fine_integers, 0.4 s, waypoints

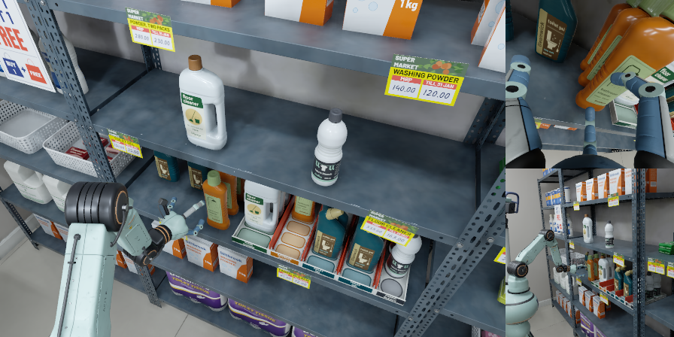R 615 136 106, 96 -14 -26, -14 -99 0, 106, tips 0 -95 140, 38 22 147, -39 23 147. Base. Camera -40 -375 1071, 66 30 -69, 41 -91 0
61509,13571,10609,24210,-1731,18527,10625,0,-9491,14024,3751,2188,14665,-3876,2296,14671,0,0,0

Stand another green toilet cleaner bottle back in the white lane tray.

68554,19224,10572,24240,-1706,18523,10598,0,-9586,14015,3700,2237,14656,-3852,2272,14667,1,-6,0
